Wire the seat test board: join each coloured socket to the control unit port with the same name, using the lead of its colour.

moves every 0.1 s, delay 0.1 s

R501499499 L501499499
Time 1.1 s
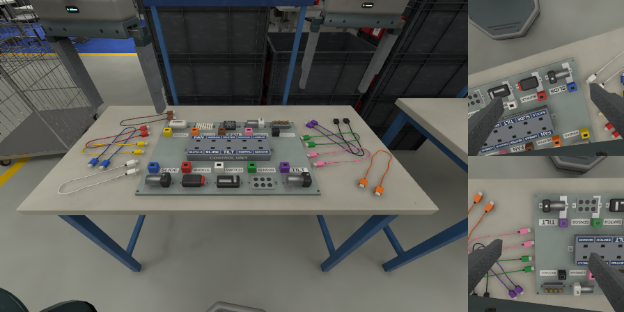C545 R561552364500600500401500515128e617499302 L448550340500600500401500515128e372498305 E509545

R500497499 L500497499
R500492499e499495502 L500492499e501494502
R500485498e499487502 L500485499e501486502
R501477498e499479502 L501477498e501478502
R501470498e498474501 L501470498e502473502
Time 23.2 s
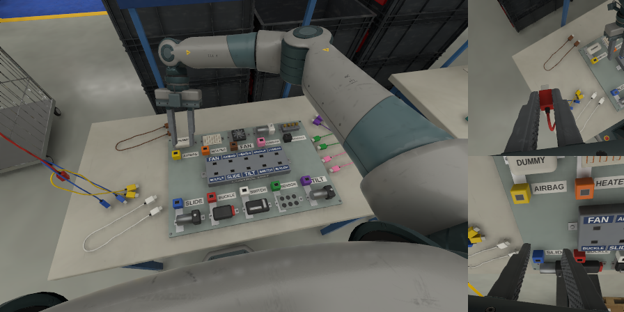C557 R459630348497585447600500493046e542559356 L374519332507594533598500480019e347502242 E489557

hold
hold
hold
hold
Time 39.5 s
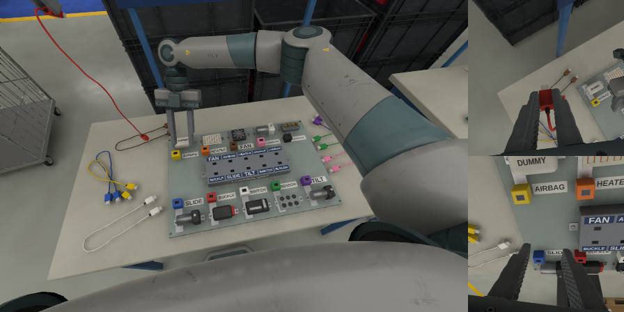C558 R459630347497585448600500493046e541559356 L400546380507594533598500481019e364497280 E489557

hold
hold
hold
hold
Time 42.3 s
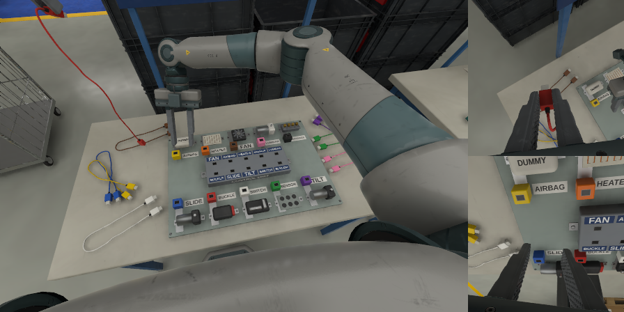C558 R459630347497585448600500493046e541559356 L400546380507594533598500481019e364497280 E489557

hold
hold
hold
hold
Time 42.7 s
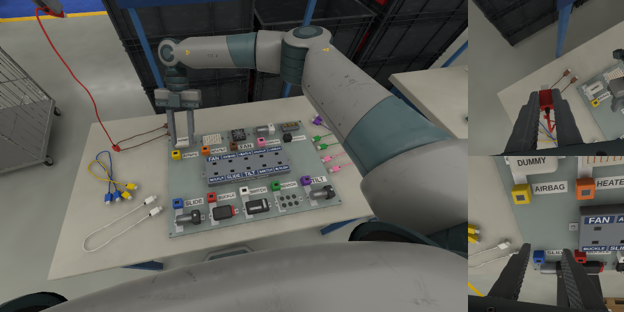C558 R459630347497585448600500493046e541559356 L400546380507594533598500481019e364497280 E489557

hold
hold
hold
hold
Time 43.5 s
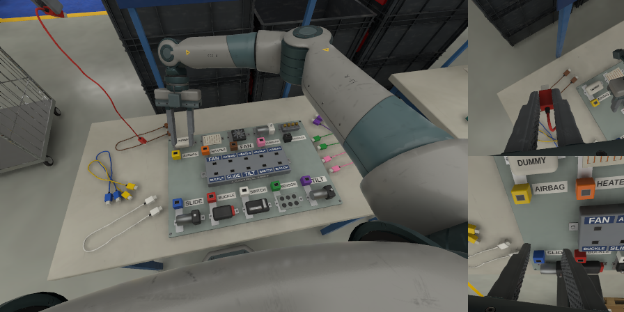C558 R459630347497585448600500493046e541559356 L400546380507594533598500481019e364497280 E489557

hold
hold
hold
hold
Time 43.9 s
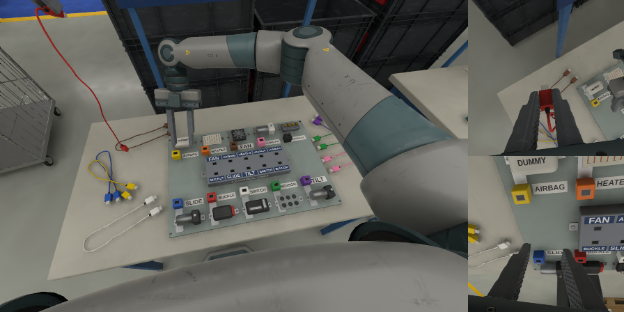C558 R459630347497585448600500493046e541559356 L400546380507594533598500481019e364497280 E489557

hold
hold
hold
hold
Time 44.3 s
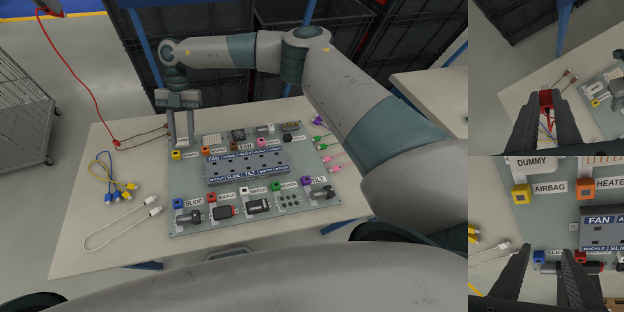C558 R459630347497585448600500493046e541559356 L400546380507594533598500481019e364497280 E489557

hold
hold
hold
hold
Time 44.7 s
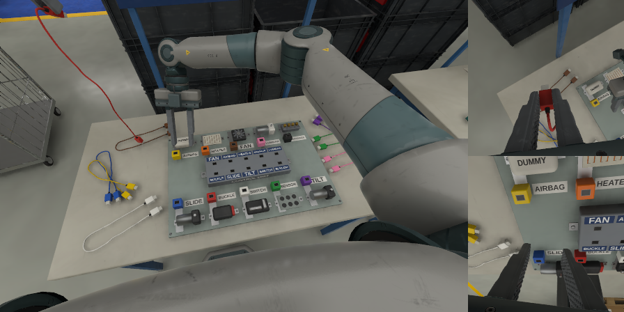C558 R459630347497585448600500493046e541559356 L400546380507594533598500481019e364497280 E489557

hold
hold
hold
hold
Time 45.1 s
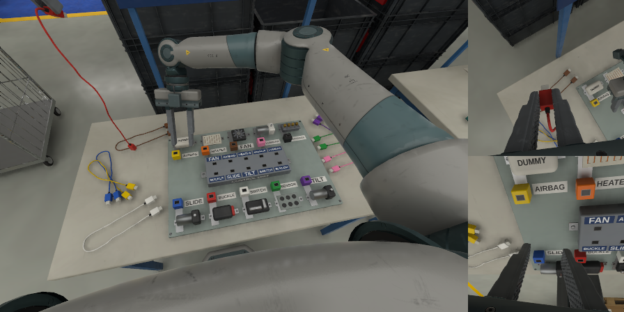C558 R459630347497585448600500493046e541559356 L400546380507594533598500481019e364497280 E489557

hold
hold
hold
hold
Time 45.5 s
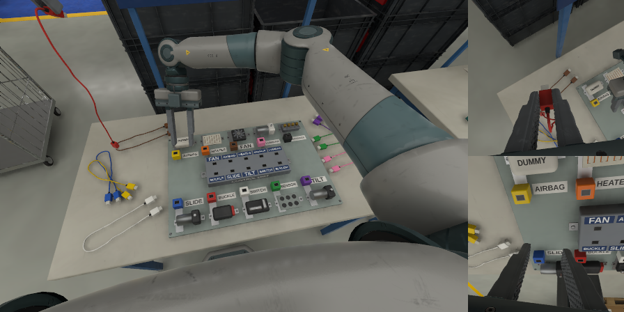C558 R459630347497585448600500493046e541559356 L400546380507594533598500481019e364497280 E489557

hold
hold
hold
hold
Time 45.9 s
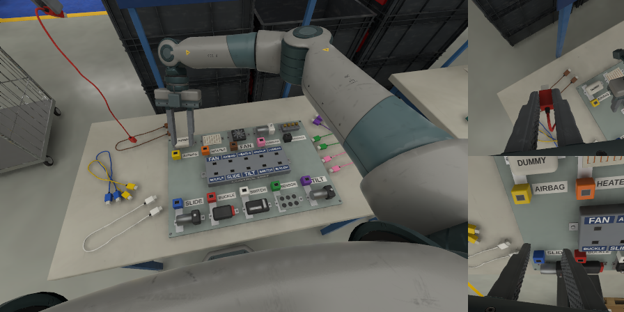C558 R459630347497585448600500493046e541559356 L400546380507594533598500481019e364497280 E489557

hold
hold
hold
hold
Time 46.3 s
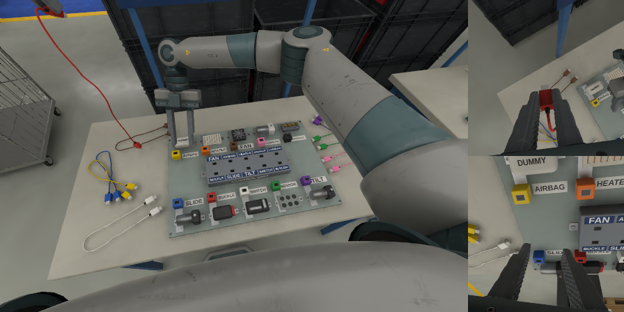C558 R459630347497585448600500493046e541559356 L400546380507594533598500481019e364497280 E489557

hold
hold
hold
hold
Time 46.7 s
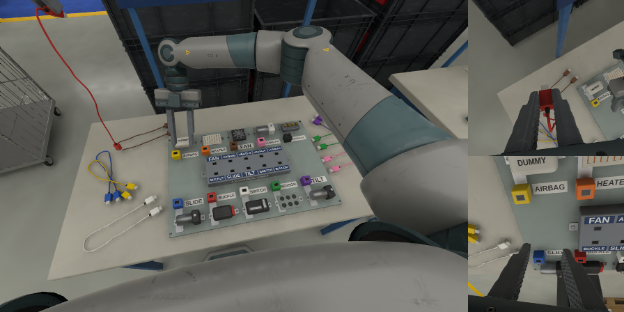C558 R459630347497585448600500493046e541559356 L400546380507594533598500481019e364497280 E489557

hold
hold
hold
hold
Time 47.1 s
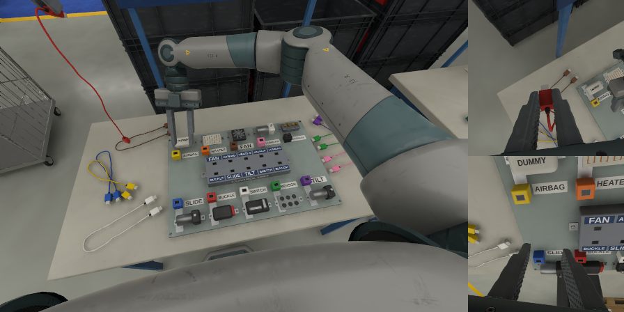C558 R459630347497585448600500493046e541559356 L400546380507594533598500481019e364497280 E489557

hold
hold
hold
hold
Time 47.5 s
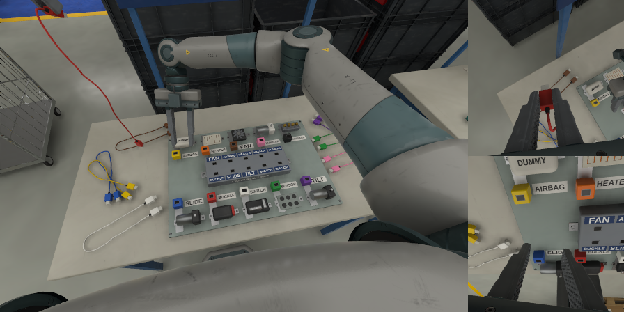C558 R459630347497585448600500493046e541559356 L400546380507594533598500481019e364497280 E489557

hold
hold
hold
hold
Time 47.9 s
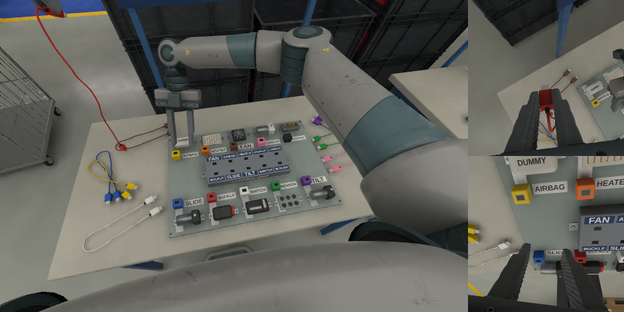C558 R459630347497585448600500493046e541559356 L400546380507594533598500481019e364497280 E489557

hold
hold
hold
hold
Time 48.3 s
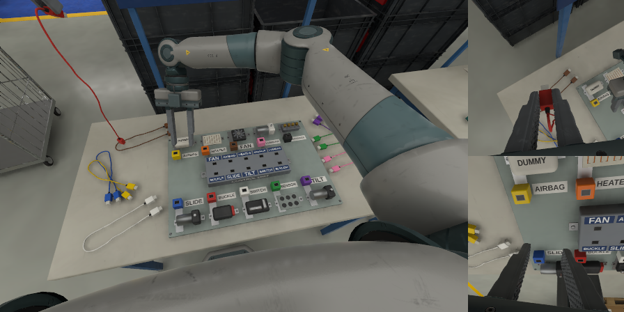C558 R459630347497585448600500493046e541559356 L400546380507594533598500481019e364497280 E489557

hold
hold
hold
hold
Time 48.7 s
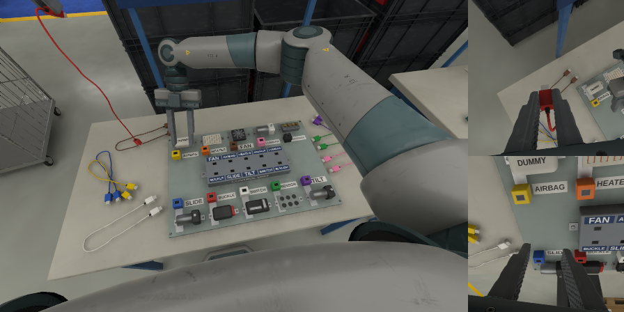C558 R459630347497585448600500493046e541559356 L400546380507594533598500481019e364497280 E489557

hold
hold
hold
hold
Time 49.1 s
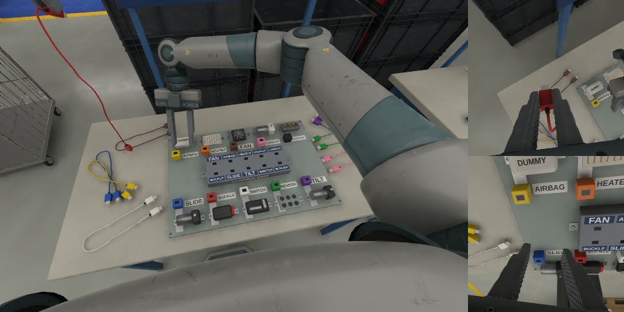C558 R459630347497585448600500493046e541559356 L400546380507594533598500481019e364497280 E489557

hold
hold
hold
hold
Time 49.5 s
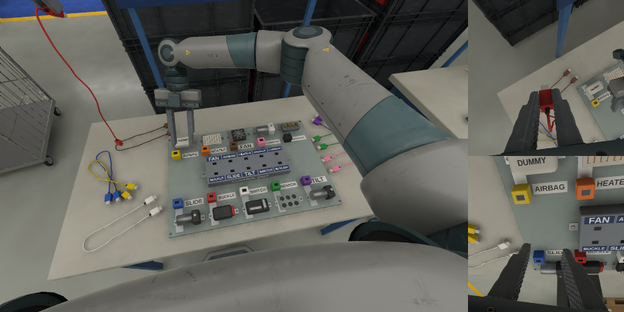C558 R459630347497585448600500493046e541559356 L400546380507594533598500481019e364497280 E489557

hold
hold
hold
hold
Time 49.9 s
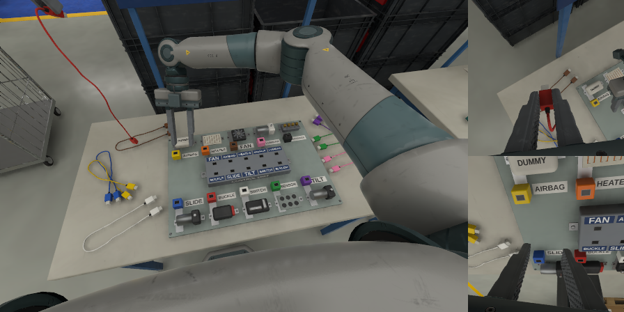C558 R459630347497585448600500493046e541559356 L400546380507594533598500481019e364497280 E489557

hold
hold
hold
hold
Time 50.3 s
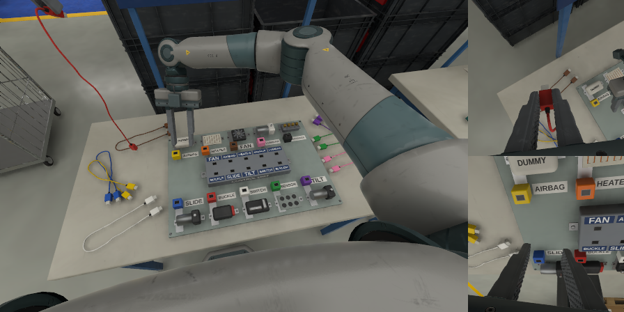C558 R459630347497585448600500493046e541559356 L400546380507594533598500481019e364497280 E489557

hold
R507490501 L503486498499500500500
R515481504 L505473497e512487506
R528469509501499500500 L508462496497500501500e518481507
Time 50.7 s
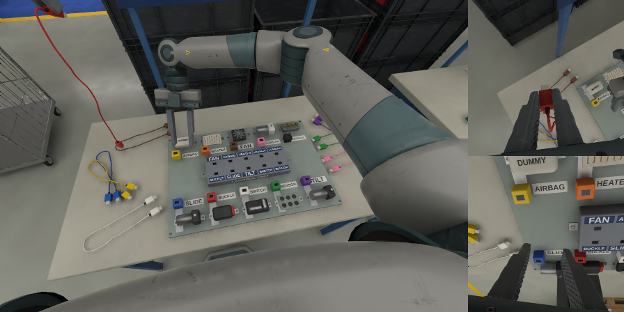C558 R459629347497585448600500493046e542559356 L400545380507594533598500481019e364497280 E489557

R541463512502498500500 L511459494497500501500e521479509
R552465516 L514458492496500502500
R559471519502498500500 L516459491496500502500
R563478521501497500500 L520466490495500501500
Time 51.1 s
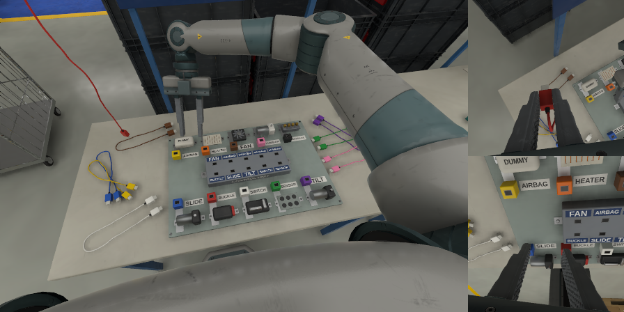C558 R469620351497586449600500494046e552552358 L403534379506595530598500481019e369491281 E489557

R565483522501497500500 L523475488495500501500
R567487521501497500500 L526486486495500501500
R567489522502497499500 L529494484496500501500
R568490521 L531498483496500501500
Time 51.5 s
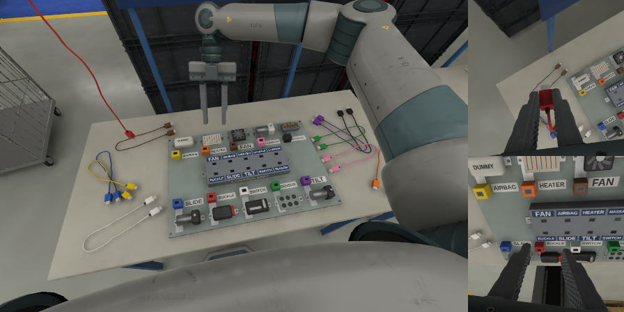C558 R489614358498587450600500497046e568548358 L409525376505597525598500481019e375485283 E489557

R566491522502498499500 L533500482496500501500
R563492520502498500500e542492491 L536501480495500501500
R556493518502498500500 L540501478495500501500
R546494514501498500500 L545502476495501500500e518488505
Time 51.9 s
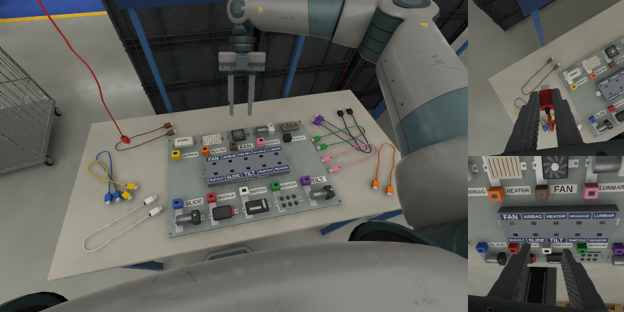C558 R509611365500588452600500499046e584545355 L419525371504598521598500481019e378483284 E489557

R534495510 L548502474495501500500e519487505
R521497506 L550502473495500500500
L550502472495500501500
L548502474495500501500
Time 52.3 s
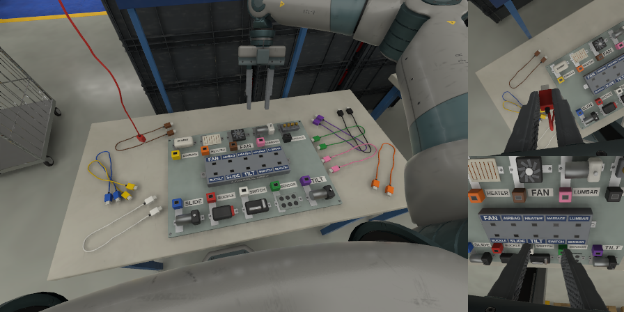C558 R521610369500588453600501501046e592544353 L431526364503599516598500480019e383478284 E489557

R499499499 L545502475495500501500
R490501495 L541502477495500500500
R479503491 L537502479496500500500
R463507485499501500500 L532502482496500500500
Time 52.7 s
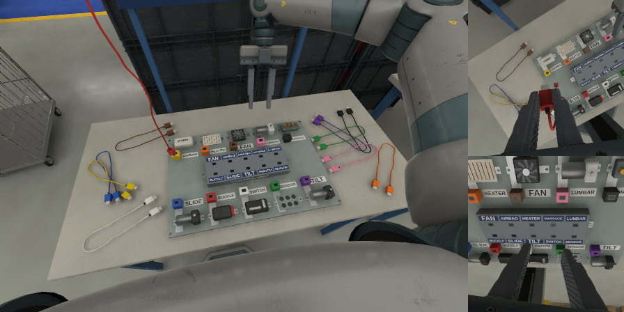C558 R522610370500588453600500501046e592544353 L447527356502599511598500480019e390475286 E489557

R450510481499502500500 L527504484496500501500
R441512478498502500500 L521517487495500501500e514500510
R437513477498502500500 L517531489495500500500
R436513477498502500500 L512543492495500500500
